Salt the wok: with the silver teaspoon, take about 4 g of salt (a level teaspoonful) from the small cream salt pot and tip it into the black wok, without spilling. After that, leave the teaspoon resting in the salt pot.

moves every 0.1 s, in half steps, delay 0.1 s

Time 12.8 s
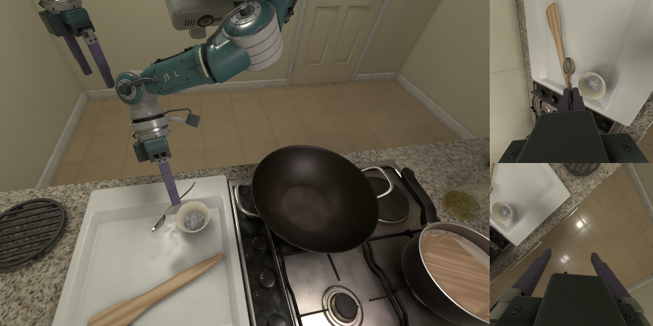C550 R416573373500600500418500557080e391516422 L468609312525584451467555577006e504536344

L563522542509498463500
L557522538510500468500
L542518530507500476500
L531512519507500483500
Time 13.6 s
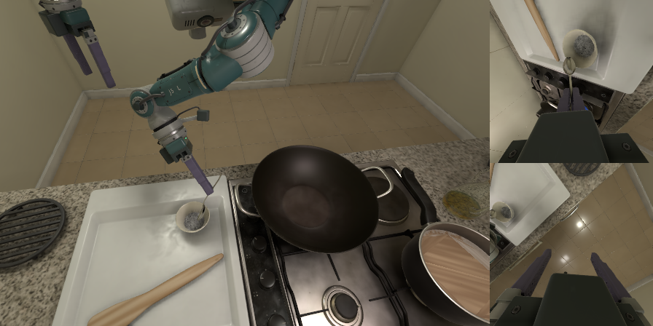C550 R416573373500600500418500557080e391517422 L483615322550576458484555582006e501541348

L502512501498502499500
L503528502498506496500
L503538502496508495500
L500538500495506497500
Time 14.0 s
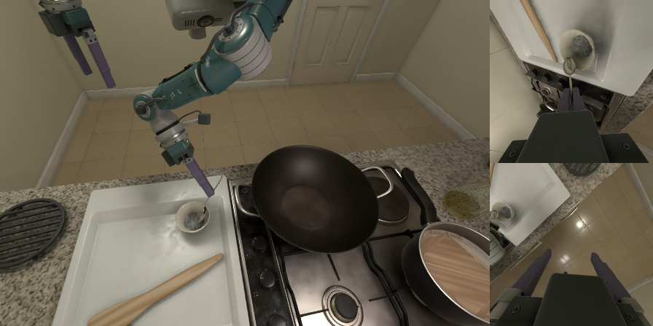C550 R416573373500600500418500557080e391517422 L484618323550575456487557581006e500542349

L499534502
L497526500
L494520501499502502500
L493518503498500503500
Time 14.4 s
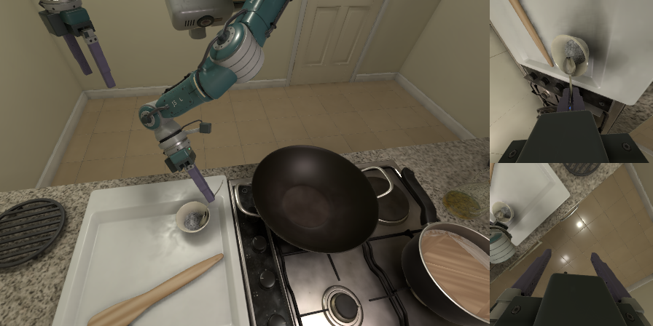C550 R416573373500600500418500557080e391517422 L483624323550573454489558581006e497547353

L489512505
L485506507498498503500
L483504510498498503500
L483504510497498505500
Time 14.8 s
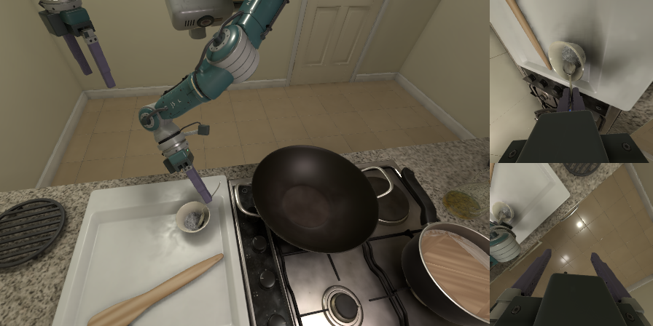C550 R416573373500600500418500557080e391517422 L481627324549573453487560579006e495548356

L483502510499498504500
L481502509500498507500
L481504509500494510500
L484506508499492512500
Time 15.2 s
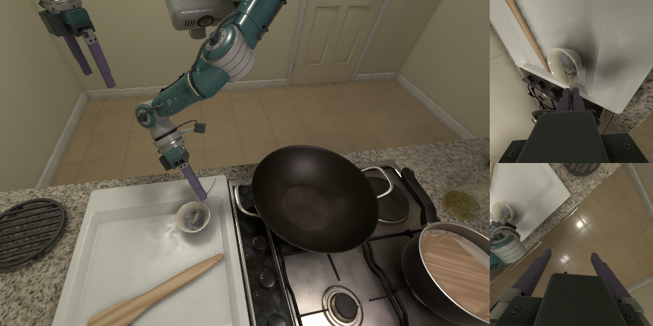C550 R416573373500600500418500557080e391517422 L477627326547575453483560578006e493549358

L491506506502486518500
L497506505506482526500
L502506501509478529500e538484463
L502504501511476530500
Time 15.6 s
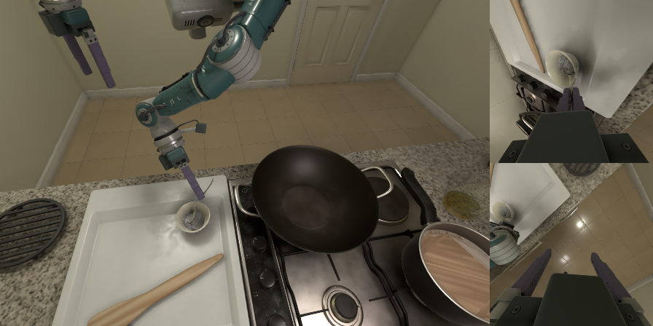C550 R416573373500600500418500557080e391517422 L476628327540582459466555577006e496548355

L502504501514476529500
L502504501515476530500
L500504500514476529500
L502502501514476529500
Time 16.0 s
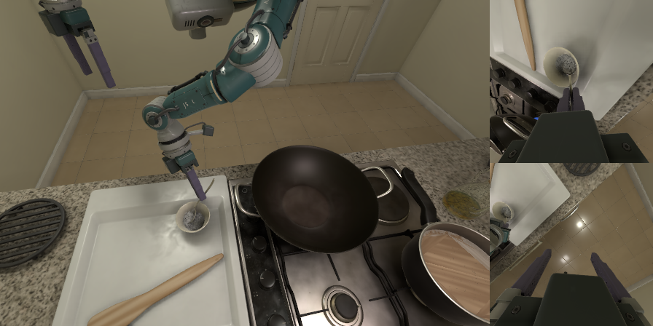C550 R416573373500600500418500557080e391517422 L476629327528592473444538573006e506545349

L502502501512478531500
L502502501511478533500
L500502503507480535500
L499500504505482535500
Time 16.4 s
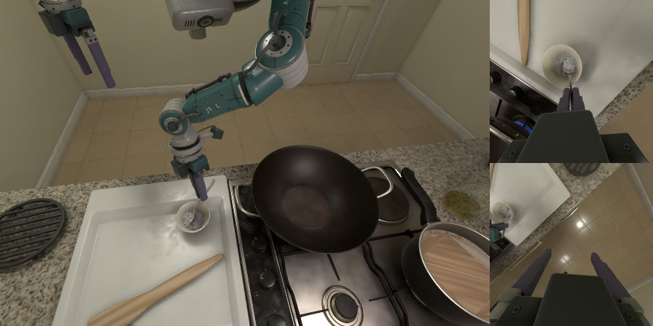C550 R416573373500600500418500557080e391517422 L476630327513598484428520567006e517544345

L497500505501484537500
L495498504499484536500
L495498504495488535500
L497496505490492532500
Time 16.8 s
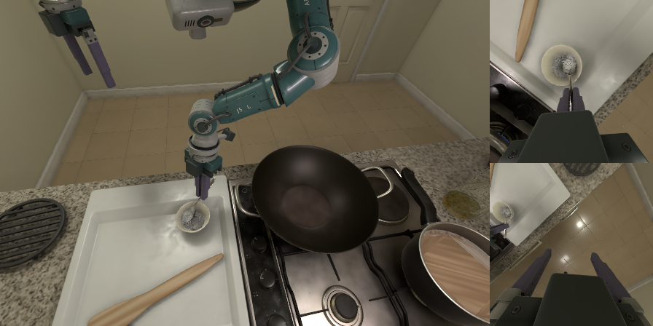C550 R416573373500600500418500557080e391517422 L476630328487598485417497556006e530544345

L502492504483496527500
L507488505477498523500
L512488504477500518500
L513488502482500512500
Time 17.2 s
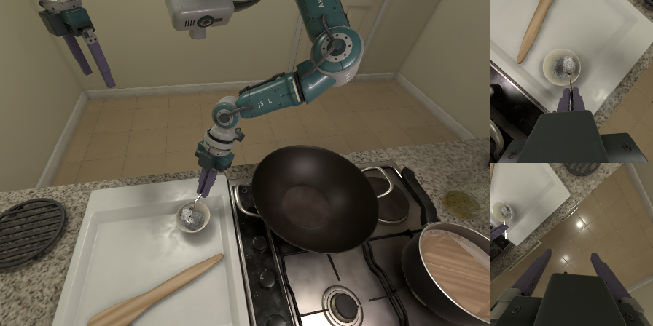C550 R416573373500600500418500557080e391517422 L476628329469591472417489555006e541545348

L508494499491500506500
L503498500496500502500
hold
hold
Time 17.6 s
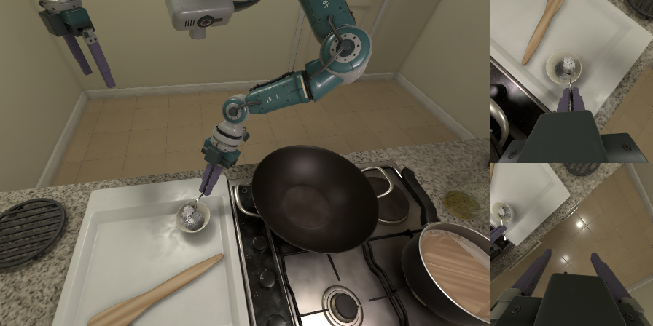C550 R416573373500600500418500557080e391517422 L478627329466588467418489556006e546545351

hold
hold
hold
hold
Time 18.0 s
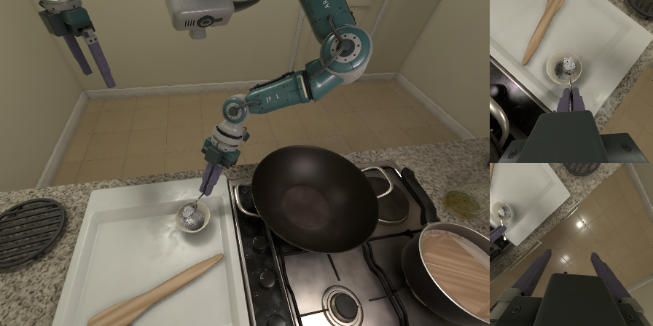C550 R416573373500600500418500557080e391517422 L478627329466588467418489556006e546545351

hold
hold
hold
Le508516516
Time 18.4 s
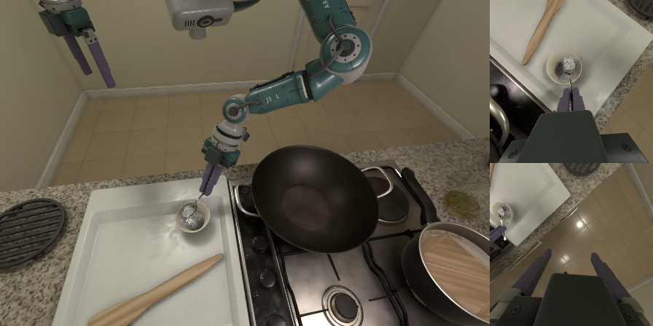C550 R416573373500600500418500557080e391517422 L478627329466588467418489556006e546545351

Le512528528
L500500500e513532534
Le511530533
Le508530533
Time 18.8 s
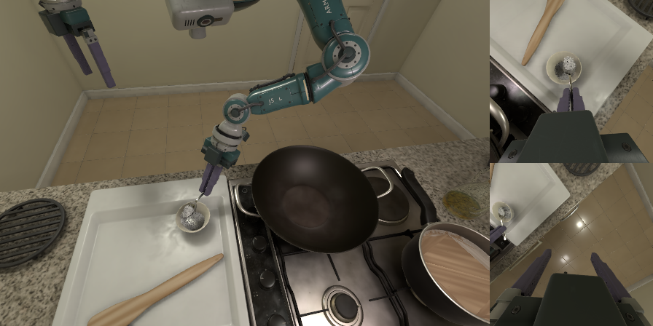C550 R416573373500600500418500557080e391516422 L477627329466588467418489556006e548549355

Le506530536
Le504532540
Le502534543
Le499536543
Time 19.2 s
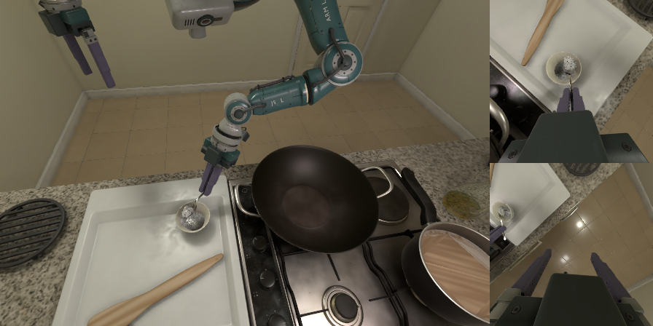C550 R416573373500600500418500557080e391516422 L477627329466588467418489556006e549555362

L500500500497500500500e494536547
Le490536549
Le483534552
Le477534553
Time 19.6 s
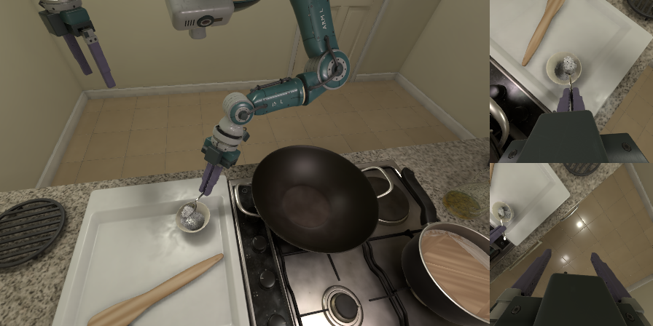C550 R416573373500600500418500557080e391517422 L478627329465588466418489556006e548562371

Le472532554
Le465530553
L500500497e459528554
Le453526552
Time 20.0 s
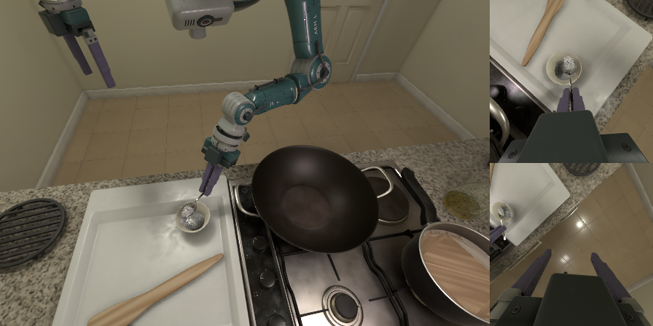C550 R416573373500600500418500557080e391516422 L478627329465588467418489556006e543569382

Le450522550
L500498500e445516547
Le440512546
L502496501e448508535
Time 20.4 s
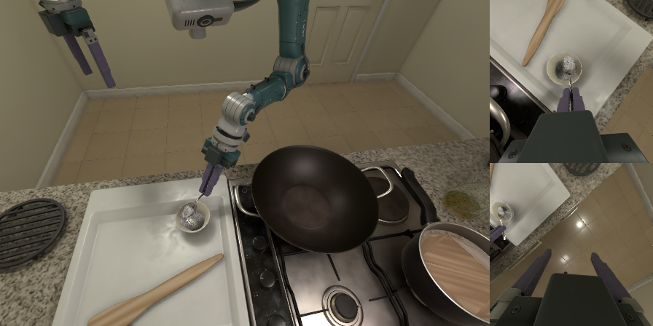C550 R416573373500600500418500557080e391516422 L478626329465587467418489556006e533573393

L504484501e480504518
L509468501498502499500
L513450502496506499500
L519438504494510501500
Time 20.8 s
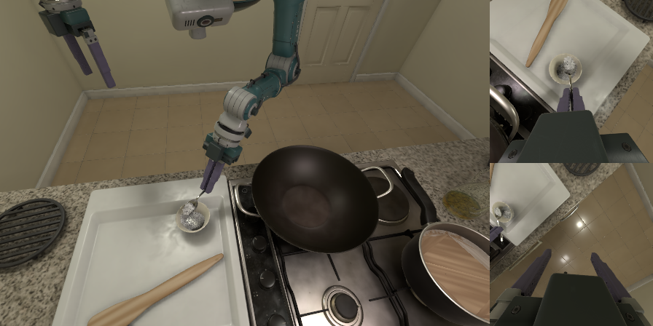C550 R416573373500600500418500557080e391517422 L479622329465587466418489557006e528574397

L526432501496512502500
L530432502497512500500
L535436503497514500500
L544442504496516499500
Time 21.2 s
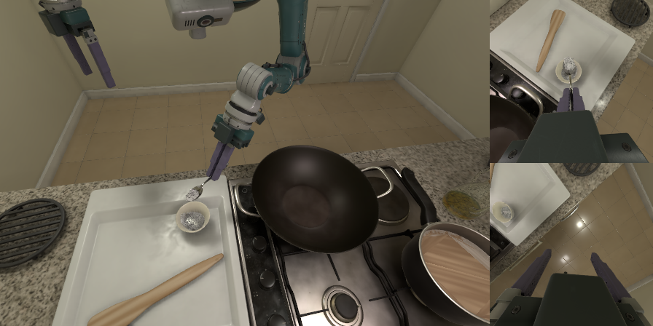C550 R416573373500600500418500557080e391517422 L483610330462586466423491563006e534573396

L555454505496518499500
L565466505498522499500
L578478504498526499500
L588486504498528499500e563470505
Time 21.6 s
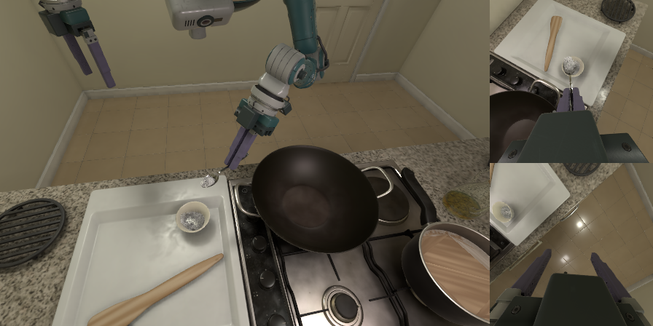C550 R416573373500600500418500557080e391517422 L496599331458585470433493574006e544570394

L593492504498528499500e556468508
L592494502500528500500e550468506
L592496502498526499500e545468502
L595498504500526497500e540470502
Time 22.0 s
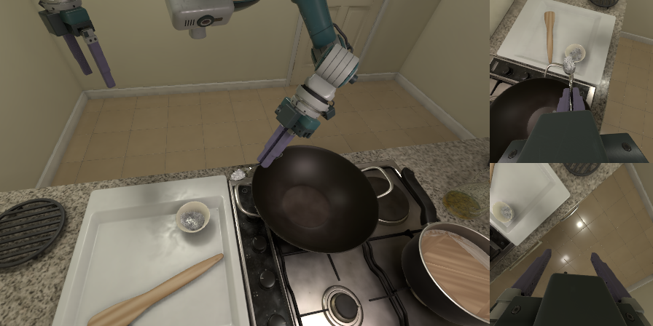C550 R416573373500600500418500557080e391516422 L515598331452585478449493586006e556564395

L597500508500524497500
L597500508500524497500
L597502508499522494500
L599502506499522494500
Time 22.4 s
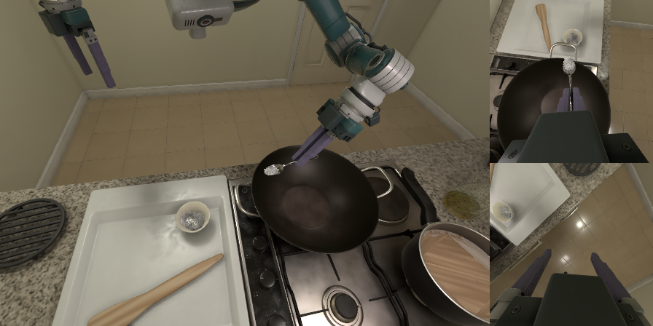C550 R416573373500600500418500557080e391516422 L535597333450585486465494593006e564558395

L600502507500522493500
L593502507497522490500
L574504503493518483500
L553508498487514474500
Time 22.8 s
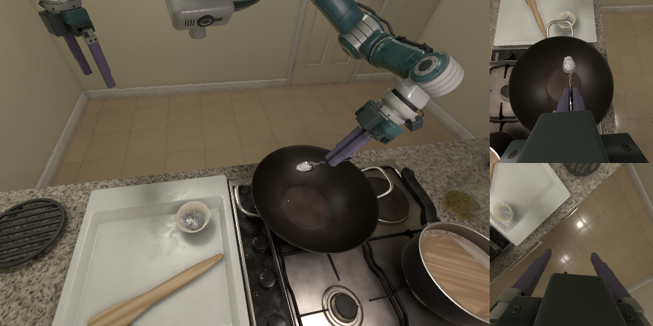C550 R416573373500600500418500557080e391516422 L554598334452588492479497598006e570551392

L524508490477510467500
L506506485469510464500
L498502482465512463500e483522542
L497500480465516466500e479524539
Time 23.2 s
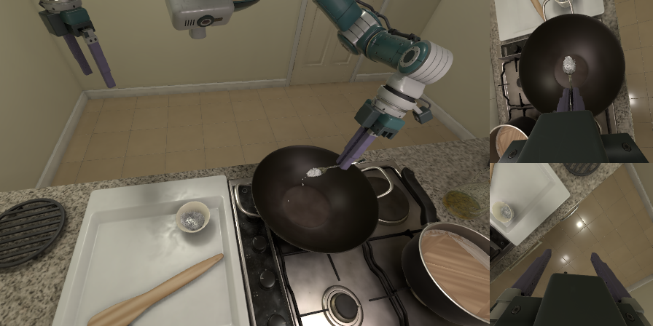C550 R416573373500600500418500557080e391516422 L559599332473594480489518598006e571551397

L495500479465518466500
L496500482465520466500
L496500485467522467500
L495498487469524468500
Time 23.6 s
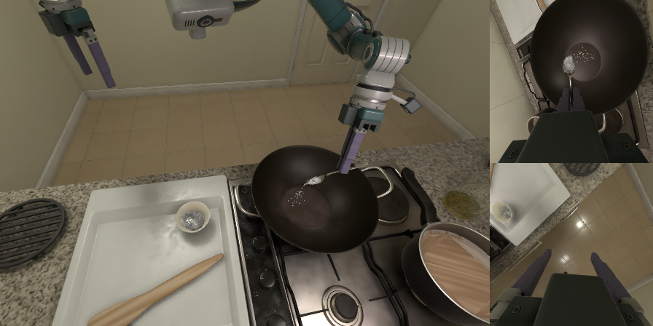C550 R416573373500600500418500557080e391517422 L558599328492591459509542590006e567554405

L495498487469526468500
L494500491468528470500
L493502493469530471500
L492502494470530469500
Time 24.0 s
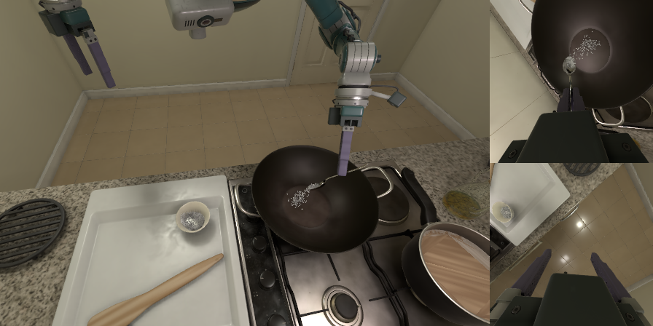C550 R416573373500600500418500557080e391517422 L557599325502580440536555575006e563555415

L489504495472532470500
L487506498474534471500
L486508500475536473500
L484508501477536474500
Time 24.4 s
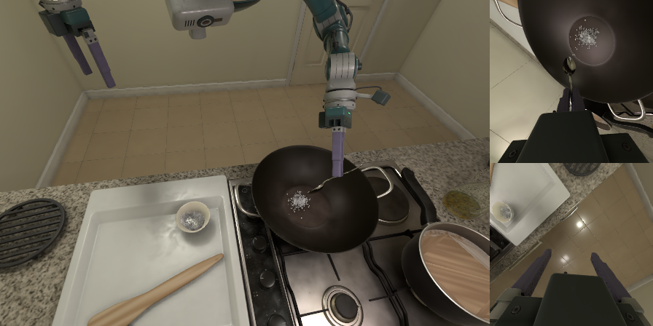C550 R416573373500600500418500557080e391517422 L555599324502568427560558556006e560553423

L484508501479536475500
L486506502482530480500
L490504503488522486500
L493504503493516493500
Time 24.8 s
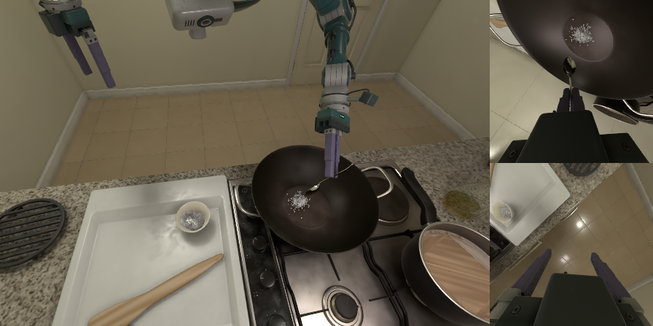C550 R416573373500600500418500557080e391517422 L552601325493556417581552528006e562549426

L497502500498508496500
hold
hold
hold
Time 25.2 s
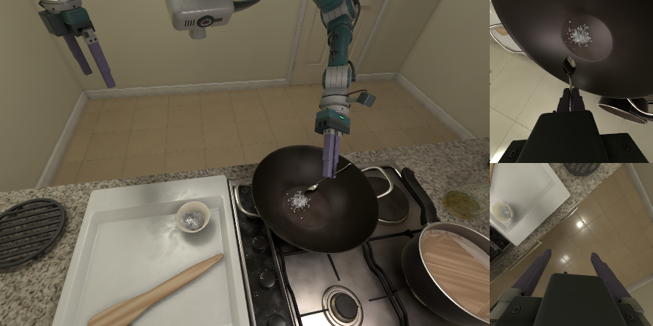C550 R416573373500600500418500557080e391517422 L552602325490555417584550523006e564547426

L505498503501494506500
L510498507505486511500
L515498510511478520500
L518496516515472528500e490500510
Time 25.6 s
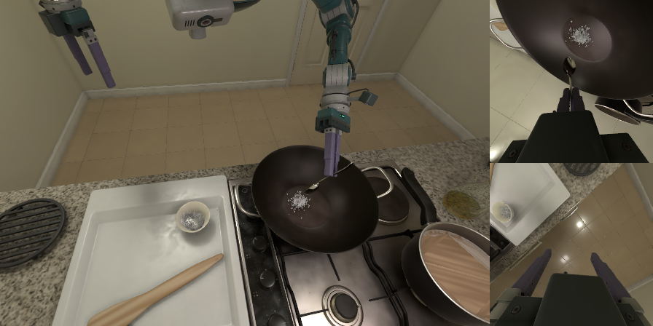C550 R416573373500600500418500557080e391517422 L553601326493556418579553529006e564547427

L522494518522466535500e491500509
L522494521527462539500e484512506
L519494518530460541500e478528497
L513494519533460543500e476538485
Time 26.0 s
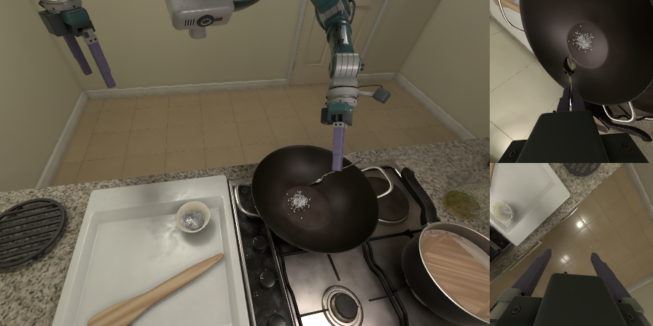C550 R416573373500600500418500557080e391516422 L557600330497567426554563555006e562548428

L510494517535464544500e496526470
L507494515538466544500
L504494512539468542500
L499494512541470542500
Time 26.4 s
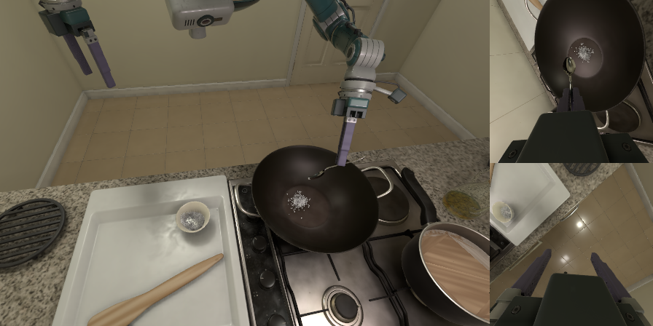C550 R416573373500600500418500557080e391516422 L559599333490582444517557580006e561553423

L495494511541470542500
L487492508541472539500
L453492504536470535500
L417492495531468532500
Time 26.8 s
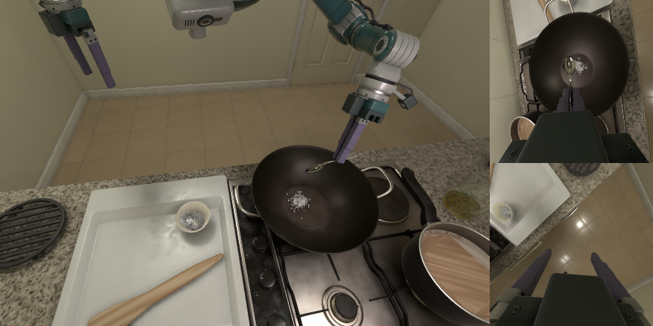C550 R416573373500600500418500557080e391516422 L558598335477590463489536593006e568551412

L391494491525468527500
L388494489519470521500
L387494491514472518500
L387496491511472515500
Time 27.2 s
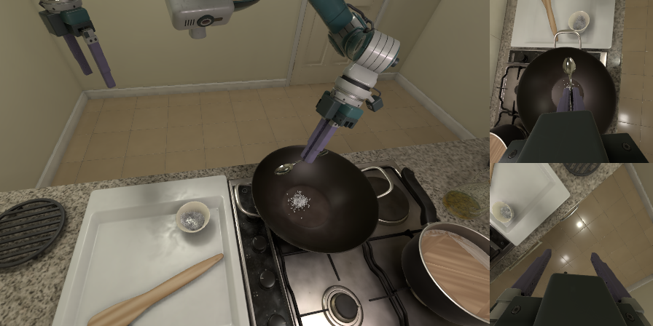C550 R416573373500600500418500557080e391516422 L535596333466591474461512591006e567554403

L387500493511468513500
L387504496510466510500
L389510497507466507500
L392516497505466506500
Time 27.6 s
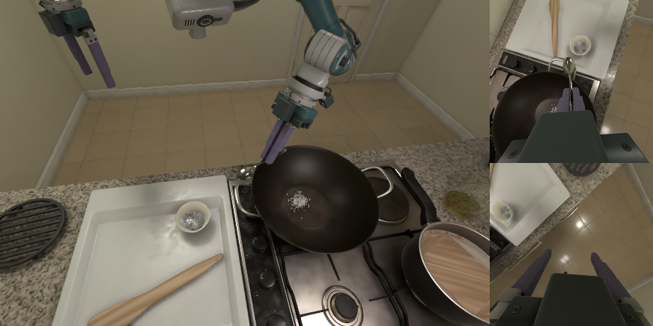C550 R416573373500600500418500557080e391516422 L512597332466590473441502581006e561561394

L394520494505466506500
L405526489504470505500
L423540487503476502500
L439552486504482498500
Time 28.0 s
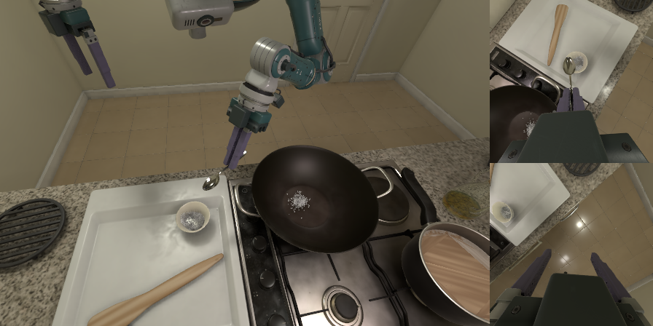C550 R416573373500600500418500557080e391516422 L492601331470590468425498566006e546569388

L453564486506486495500
L463570486510490493500
L472572488512492494500
L481564489509494494500
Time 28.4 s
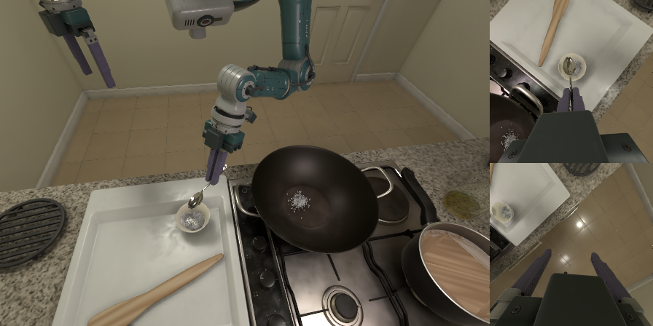C550 R416573373500600500418500557080e391516422 L482614328477593471419498559006e535572385

L489552492508496496500
L493534495505498496500
L498516499
L500506500
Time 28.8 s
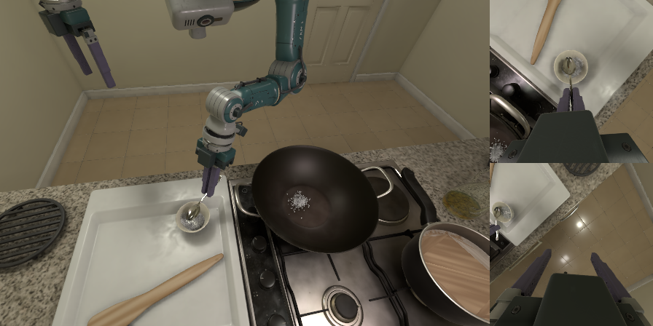C550 R416573373500600500418500557080e391516422 L480624326481595475417498556006e529572382

hold
hold
hold
L500510500508500496500
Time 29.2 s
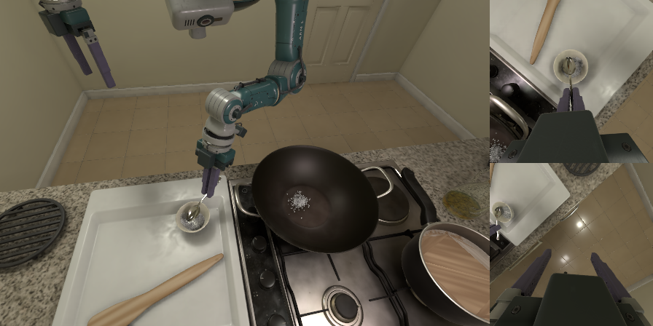C550 R416573373500600500418500557080e391516422 L480624326481595475417498556006e529572382

L498518499516500492500
L497520498518500488500
L497516498517500490500
L498514499515500489500
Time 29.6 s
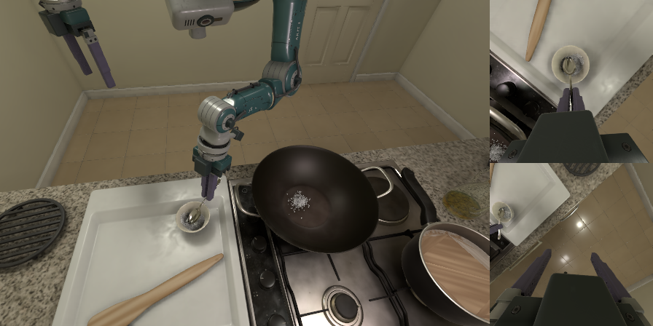C550 R416573373500600500418500557080e391516422 L480627326487598484417498556006e525571378

L498510499515500489500
L498508499513500492500
L498508499508500496500
L498510496
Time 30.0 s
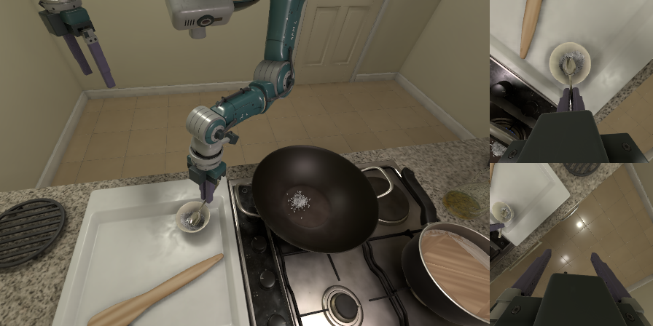C550 R416573373500600500418500557080e391516422 L479629326493600494417497556006e519569372

L496508495
L498504496
hold
L500502500
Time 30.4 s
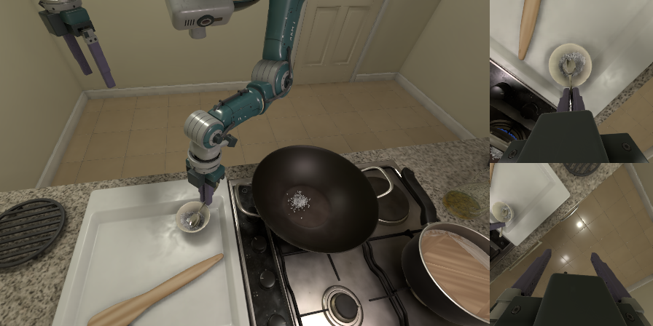C550 R416573373500600500418500557080e391516422 L479631325493600495417498556006e518568371

hold
hold
L500502500500500500516
hold
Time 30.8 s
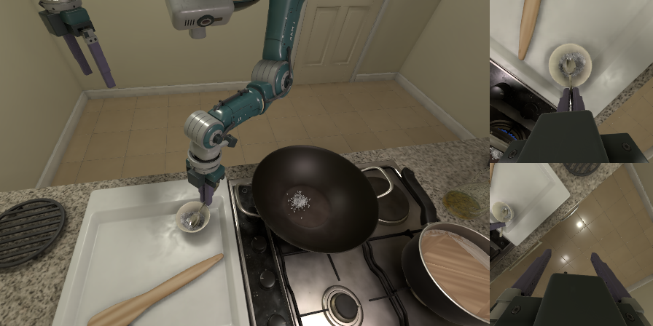C550 R416573373500600500418500557080e391516422 L479631325493600495417498556006e518568371

hold
hold
hold
hold
